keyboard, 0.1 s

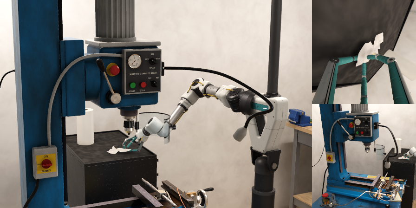R -176 860 2909, -59 64 48, -50 -77 41, 22, tips 0 -17 200, 15 8 200, -15 9 199. Base. Camera 1847, 0 19 98, 100 -1 0

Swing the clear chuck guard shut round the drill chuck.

> d4 s3 x1
